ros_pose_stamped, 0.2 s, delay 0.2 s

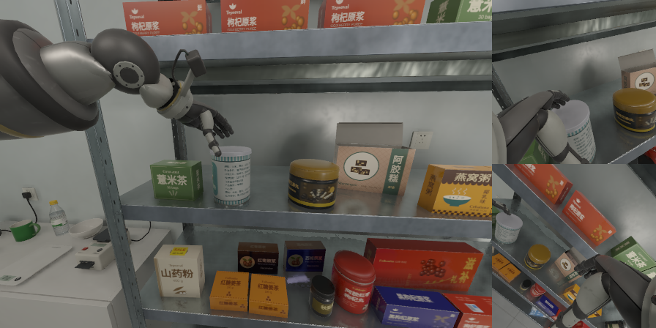R 338 -268 378, 0 0 -100, 100 0 0, 81, tips 13 -10 103, 18 89 104, 3 90 105, -11 90 102, -24 88 86. L 491 82 167, 19 -51 -84, -97 1 -23, 81, tips 13 24 95, 18 -102 96, 4 -103 97, -10 -103 94, -24 -99 77. Camera 135 8 212, 97 8 -25, 8 -100 0
right_pose: {position: {x: 0.3384, y: -0.2678, z: 0.3780}, orientation: {x: -0.708, y: -0.707, z: 0.000, w: 0.000}}
right_gripper: {position: 0.0806}
right_thumb: {thumb_x: 0.0125, thumb_y: -0.0103, thumb_z: 0.1033}
right_index: {index_x: 0.0178, index_y: 0.0890, index_z: 0.1043}
right_middle: {middle_x: 0.0033, middle_y: 0.0896, middle_z: 0.1053}
right_ring: {ring_x: -0.0106, ring_y: 0.0899, ring_z: 0.1022}
right_little: {little_x: -0.0237, little_y: 0.0878, little_z: 0.0858}
left_pose: {position: {x: 0.4909, y: 0.0818, z: 0.1671}, orientation: {x: 0.653, y: -0.702, z: 0.263, w: 0.106}}
left_gripper: {position: 0.0806}
left_thumb: {thumb_x: 0.0127, thumb_y: 0.0236, thumb_z: 0.0954}
left_index: {index_x: 0.0175, index_y: -0.1023, index_z: 0.0958}
left_middle: {middle_x: 0.0036, middle_y: -0.1033, middle_z: 0.0970}
left_ring: {ring_x: -0.0102, ring_y: -0.1033, ring_z: 0.0939}
left_little: {little_x: -0.0238, little_y: -0.0990, little_z: 0.0769}

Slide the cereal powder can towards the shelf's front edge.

right_pose: {position: {x: 0.3382, y: -0.2684, z: 0.3777}, orientation: {x: -0.708, y: -0.707, z: 0.000, w: 0.000}}
left_pose: {position: {x: 0.4159, y: 0.0806, z: 0.1750}, orientation: {x: 0.619, y: -0.746, z: 0.239, w: 0.056}}
left_gripper: {position: 0.0805}
left_thumb: {thumb_x: 0.0120, thumb_y: 0.0239, thumb_z: 0.0951}
left_index: {index_x: 0.0176, index_y: -0.1022, index_z: 0.0959}
left_middle: {middle_x: 0.0034, middle_y: -0.1036, middle_z: 0.0967}
left_ring: {ring_x: -0.0103, ring_y: -0.1032, ring_z: 0.0940}
left_little: {little_x: -0.0240, little_y: -0.1000, little_z: 0.0764}
